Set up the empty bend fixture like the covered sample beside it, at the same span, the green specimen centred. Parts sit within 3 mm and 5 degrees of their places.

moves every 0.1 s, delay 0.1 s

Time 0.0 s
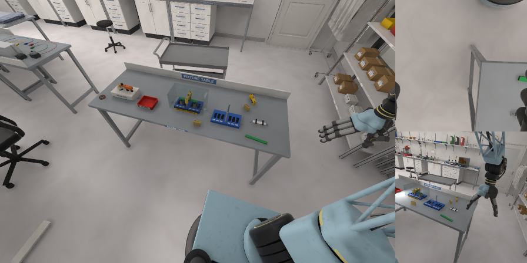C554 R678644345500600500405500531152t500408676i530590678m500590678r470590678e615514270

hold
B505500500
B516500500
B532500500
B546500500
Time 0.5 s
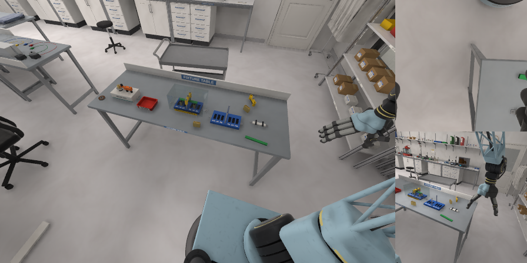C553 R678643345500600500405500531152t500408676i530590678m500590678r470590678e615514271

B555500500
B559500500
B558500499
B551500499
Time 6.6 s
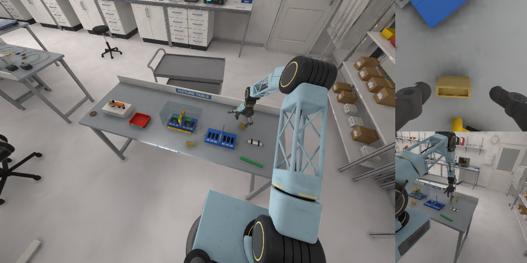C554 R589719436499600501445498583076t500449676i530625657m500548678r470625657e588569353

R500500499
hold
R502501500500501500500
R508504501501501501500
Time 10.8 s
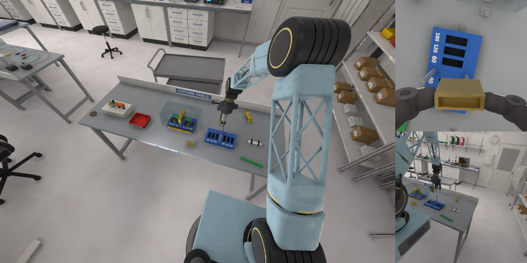C553 R540689414487599501522502598050t500461664i530598676m500534661r470598676e558538335

R487526494500505502500
R496517498
hold
R501500500500500500500
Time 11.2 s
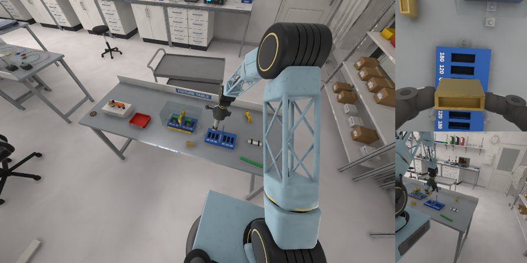C554 R534699412486599502529502596050t500461664i530598676m500534661r470598676e556542338

Rm500480493
hold
R500504501499501500500
R499514502497501500500
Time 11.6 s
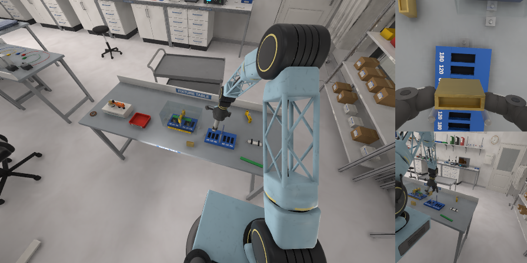C554 R534699412486599502529502596050t500461664i530598676m500534661r470598676e556542339

R499528503496501500500
R500540503
R501542500
R500534499
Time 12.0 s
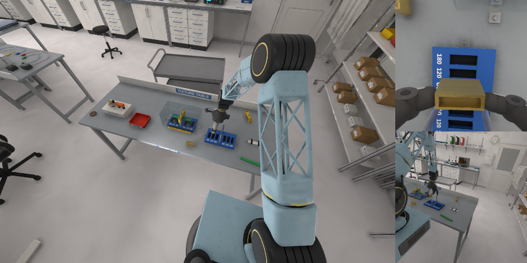C554 R534712413486599498531507595050t500461664i530598676m500534661r470598676e555553347

R500524499
R500517499
R501510499
hold
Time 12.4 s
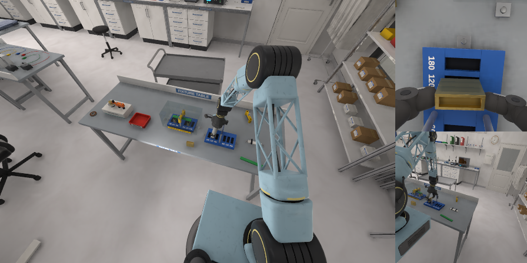C554 R534722413486599498531506595050t500461664i530598676m500534661r470598676e556558351

hold
R500498500t500517493m500480494
hold
R500500500
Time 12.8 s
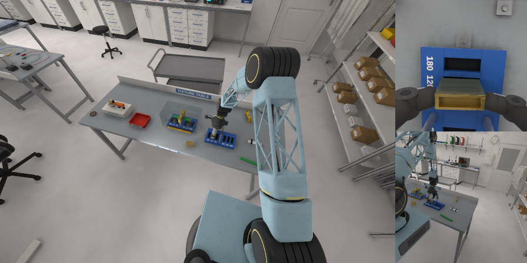C554 R534723413486599498531506595050t500461664i530598676m500534662r470598676e556559351

R501502499501501501500
R501504499502501501500
R501504499
R500503499
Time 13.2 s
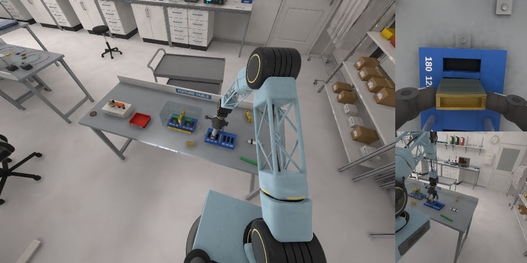C554 R534724413485599500532505595050t500462664i530598676m500535663r470598676e557559351

R501501500
R503500501
R502501501500500497500
R499502500501500495500
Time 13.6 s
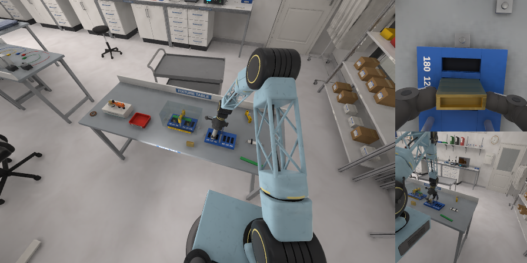C554 R535726413485599500531505595050t500462664i530598676m500535663r470598676e555560352

R497502499501500493500
R497503499501500493500
R497503500501500493500
R498503500501500495500
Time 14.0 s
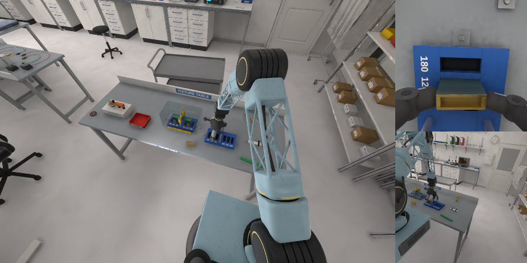C554 R534727413494600501532501595050t500462664i530598676m500535663r470598676e544561351

R499501500
R500500499500500499500
R500500500
hold
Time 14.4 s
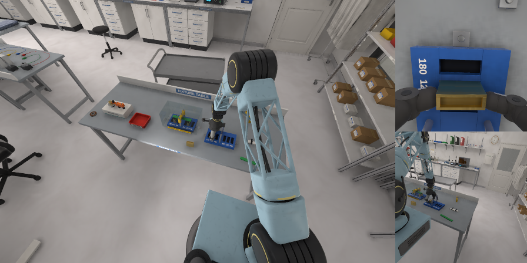C554 R533728413498600502532499595050t500462663i530598676m500535663r470598676e541561350

R501501500t500511496m500484495
Rt500503499m500495499
R500501500t500500501m500500501
Rm500501502
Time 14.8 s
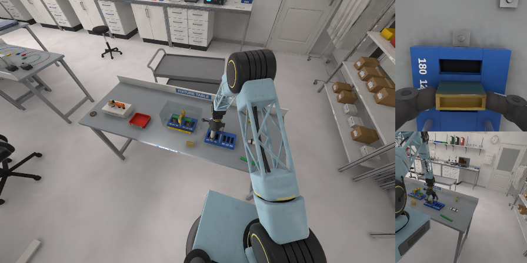C554 R534728413498600502531499595051t500461664i530598676m500535663r470598676e541561351

Rt500501501m500501503
Rt500501501m500501503
Rt500497506m500503506
Rt500496507i500510494m500505508r500510494
Rt500497504i500515491m500504505r500515491
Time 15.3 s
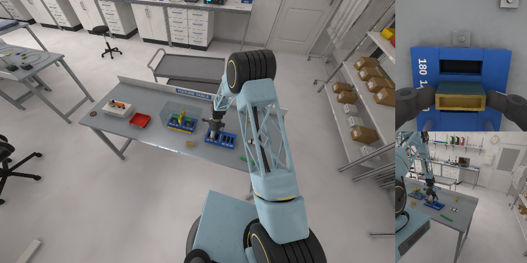C554 R533728413498600502532499595058t500458669i530598675m500540669r470598675e541561351

Ri500516490r500516490
Rt500500499i500515489r500515489
Ri500512490r500512490
R500497500t500500499i500509493r500509493
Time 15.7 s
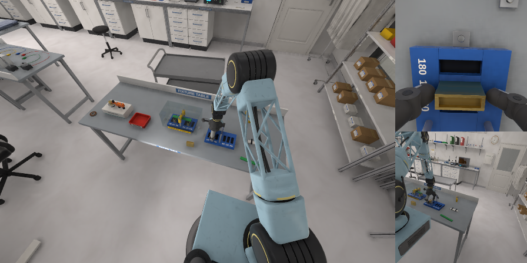C554 R533728413498600502532499595064t500455672i530617663m500542673r470617663e541561351

R500488500m500501500
R500475499500499500500t500499500i500502498r500502498
R498459499500498500500i500501499r500501499
R494448498500494500500
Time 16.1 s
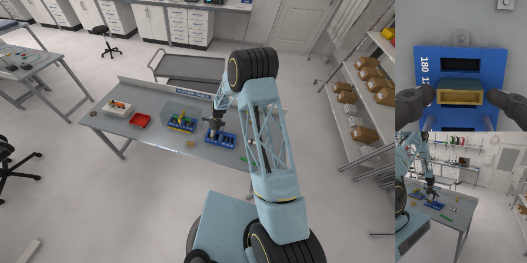C554 R533721412498600502531499595064t500455671i530624658m500543673r470624658e542554346

R486443495500486500500
R478446491499477499500
R470456488499468499500
R464467486500462499500
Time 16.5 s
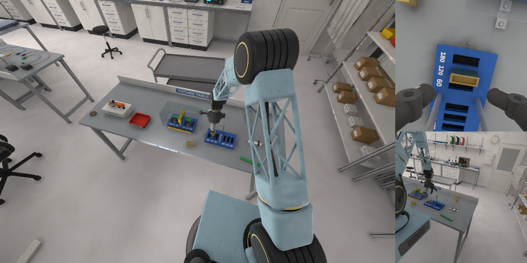C554 R527699410498600502507498600065t500455671i530625657m500543672r470625657e542540335

R463479485500460500500
R462487484500460500500
R462494485500461500500
R462500485500461500500
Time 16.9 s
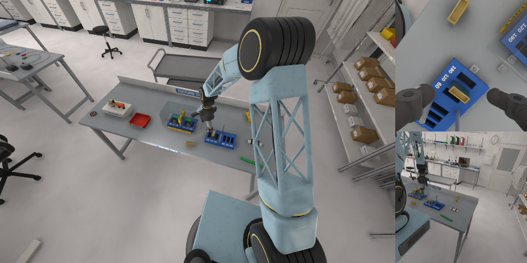C554 R511691404498600502452498588065t500455671i530625657m500543672r470625657e542536331

R462507484500461500500
R463515484500461500500
R465529485500463501500
R469541488500468501500
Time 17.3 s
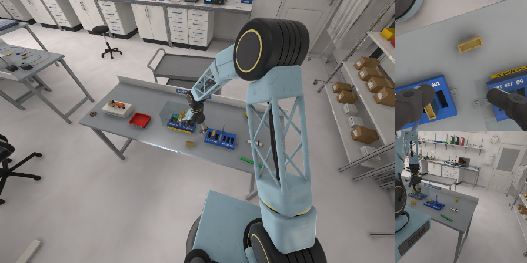C554 R496695397499600501413498548065t500455671i530625657m500543672r470625657e540541335

R479550491500478501500
R488549495500487501500
R496539497
R500527499501499500500
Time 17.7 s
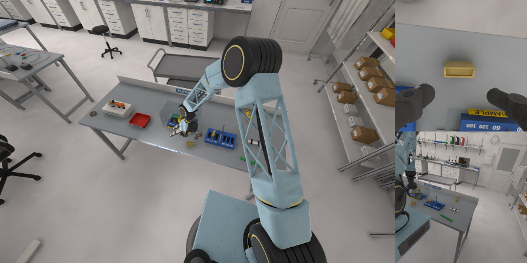C554 R488714394498600500402498521065t500455671i530625657m500543672r470625657e535553344

R500513499
hold
hold
hold
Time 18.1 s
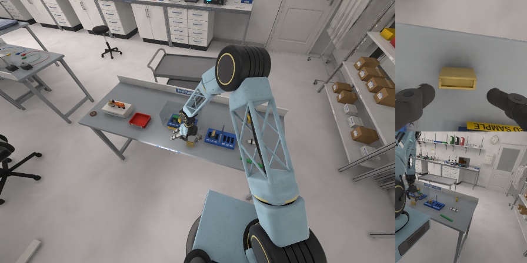C554 R488720394498600500402498521065t500455671i530625657m500543672r470625657e533555345

hold
R501501500
R502506499500501501500
R502513498
R502519498
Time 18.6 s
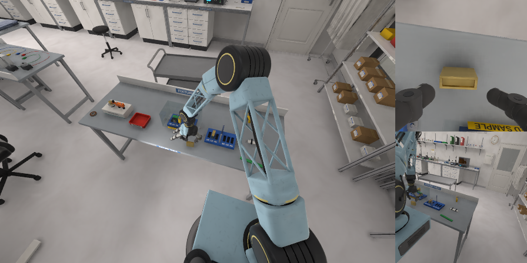C554 R488721394497600500403497522065t500455671i530625657m500543672r470625657e533557346

R501521499
R500520499
R500515500
R500508500
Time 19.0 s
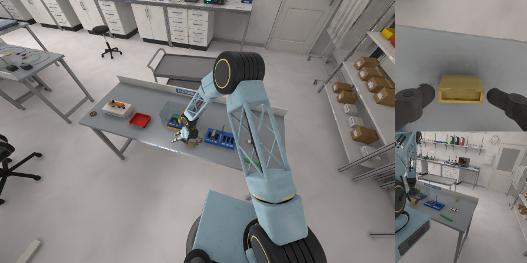C554 R489729393497600500403497522065t500455671i530625657m500543672r470625657e531561348

hold
R500500500
hold
Rt500502496m500498497
Rt500506491m500495492
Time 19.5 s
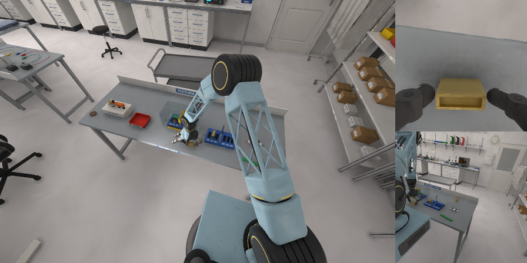C554 R489731393497600500403497522064t500455670i530625657m500542672r470625657e531563349

Rm500495493
Rm500495492
Rt500500501m500495494
Rt500499505i500499501m500497500r500499501
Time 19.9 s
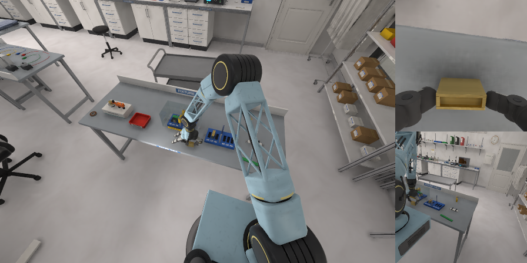C554 R489731393497600500403497522053t500460662i530625657m500537663r470625657e531563349

Rt500506503i500494505m500489499r500494505
Rt500514500i500493506m500480496r500493506
R501498500t500517497i500493506m500478493r500493506
R501489500t500516495i500492506m500478489r500492506
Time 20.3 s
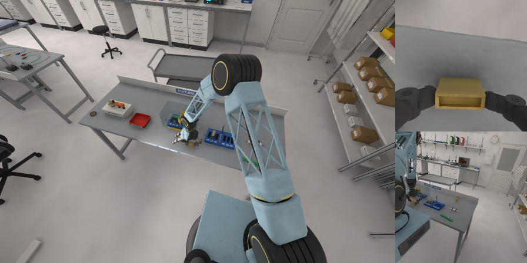C554 R489730393497600500403497522050t500461667i530619662m500535664r470619662e531563349

R500478500t500516491i500492506r500492506
R500460500500501500500t500517491i500492506r500492506
R502447500500502500500i500492505m500480491r500492505
R507438501500505500500i500492505m500480492r500492505
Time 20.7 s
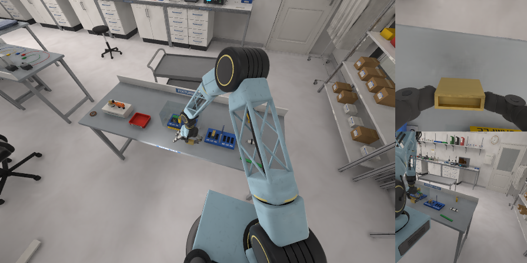C554 R489717393497600501403497523049t500461666i530609669m500534662r470609669e535553343

R515437503499509500500
R527442504498517500500t500516493i500493504r500493504
R539451506497525500500
R551463508496532501500
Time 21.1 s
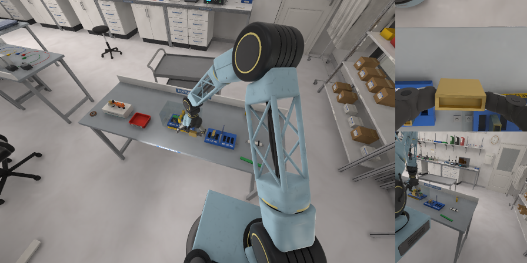C554 R499694395497600500410497545050t500461664i530601674m500534662r470601674e544537333

R559474509495537501500
R564486509495540502500
R564493508496541502500i500498501m500480493r500498501
R565497508497541502500
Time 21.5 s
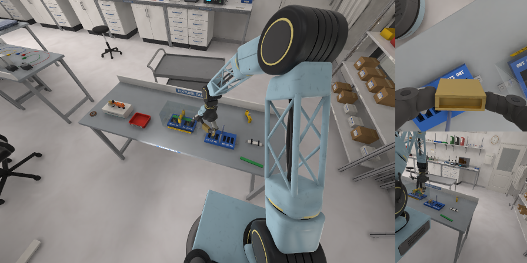C554 R524687398493600497447499585050t500461664i530599675m500534662r470599675e556532329

R564499509497540502500
R563507508497539503500
R561517507498537503500
R553532506499532503500
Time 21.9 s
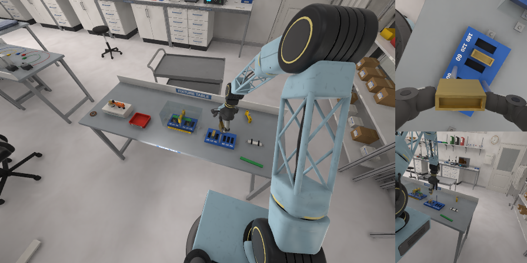C554 R549690402487599498501502600050t500461664i530598675m500534662r470598675e566533330

R542543505500526502500
R527553502500518501500
R515555501500510500500
R506548500501504500500
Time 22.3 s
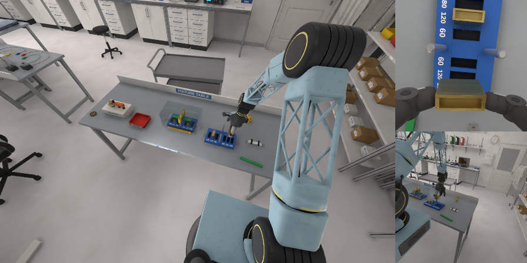C554 R562710403485599501529503596050t500461664i530598675m500534662r470598675e574545340

R502536500
R500523500
R498514499
R499507499
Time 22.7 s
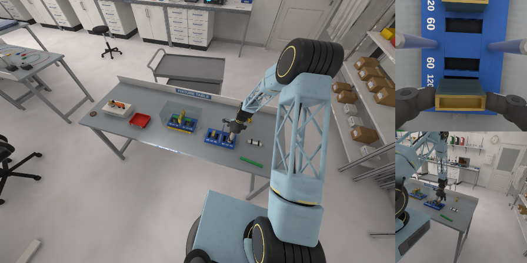C554 R563722404485599502530502595050t500461664i530598675m500534662r470598675e576553346

Rt500517493i500499500m500480494r500499500
R500498500
hold
Ri500498501r500498501
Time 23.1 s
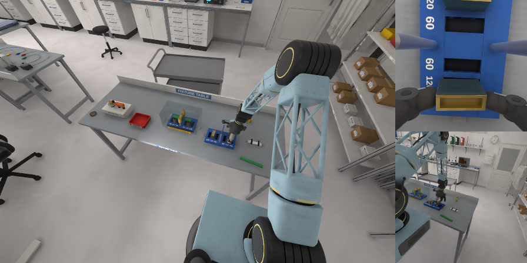C554 R562723403485599503530502595050t500462664i530597676m500535663r470597676e576554347

hold
R501499500501500500500
R501502500503501499500
R501504499504501498500
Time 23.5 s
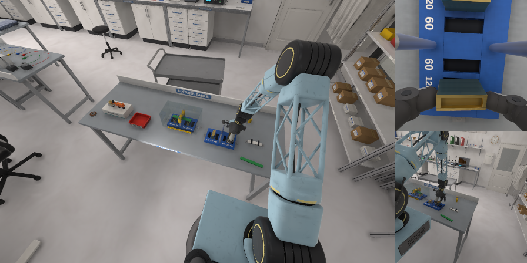C554 R563724404486599504530500595050t500462663i530595676m500536663r470595676e576553346

R500504499
R501503499
R503502500501500500500
R503501500
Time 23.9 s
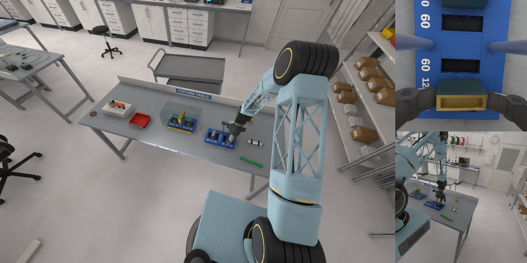C554 R563726404487599507531497595050t500462663i530595677m500536663r470595677e576554347

R501501500500500497500
R499501500500500495500
R497502500501500493500
R497502500501500492500
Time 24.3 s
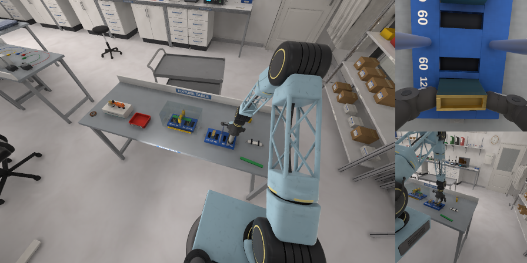C554 R563727404492599508530495595050t500462663i530595677m500536663r470595677e569554348

R497503499501500493500
R497503500501500495500
R500502499500500497500
hold
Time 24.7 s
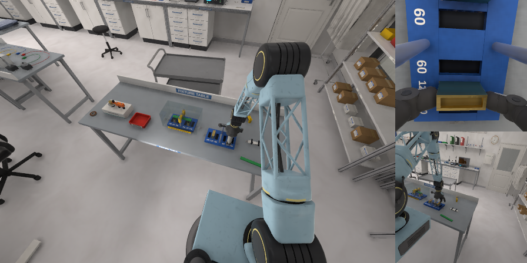C554 R562728404500600509530492595050t500462663i530595677m500536663r470595677e558555349

hold
hold
R500500500t500511495m500485496
Rt500503499m500495499
Rt500500501m500500501
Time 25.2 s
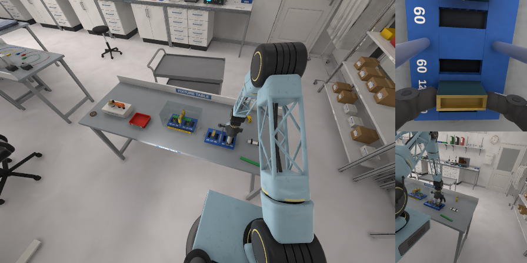C554 R562728404500600508530492595050t500462663i530595677m500536663r470595677e557555349

Rm500501502
Rt500501501m500501503
Rt500501502m500500503
Rt500497505m500501505
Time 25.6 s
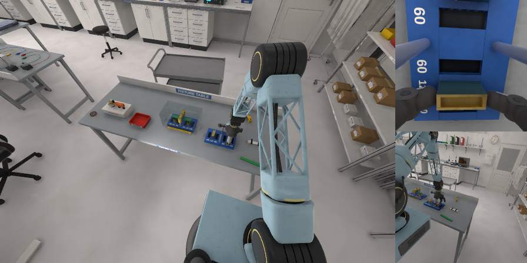C554 R562728404500600508530492595054t500460665i530595677m500538667r470595677e557555349

Rm500502504
hold
R500500500t500499500i500512493m500501500r500512493
R500498500i500517491r500517491
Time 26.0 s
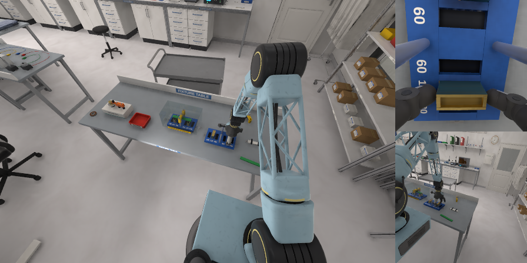C554 R562728404500600508530492595059t500457670i530597675m500540670r470597675e558555349

R500490500t500500498i500517490r500517490
R502479500i500514490r500514490
R508467499i500511492r500511492
R518463497i500510492m500501500r500510492
